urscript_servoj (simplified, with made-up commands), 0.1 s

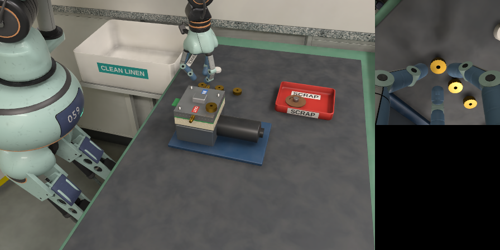R joints -19 27 112 -6 32 7, 413 151 61, 0 0 -100, 96 29 0, 31, tips 0 -23 146, 20 12 147, -20 12 147. Torso joints 258. Base. Camera 595 -674 603, -21 73 -66, 97 23 -6
servoj([-0.3339, 0.4789, 1.9518, -0.0963, 0.5640, 0.1195])
rq_move(200)
set_thumb([0.000, -0.023, 0.146])
set_index([0.020, 0.012, 0.147])
set_middle([-0.020, 0.012, 0.147])
set_torso([0.258])
set_base([0.000, 0.000, 0.0000])

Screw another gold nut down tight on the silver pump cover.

servoj([-0.3341, 0.4807, 1.9521, -0.0933, 0.5588, 0.0846])
set_thumb([0.000, -0.023, 0.147])
set_index([0.021, 0.012, 0.147])
set_middle([-0.021, 0.012, 0.147])
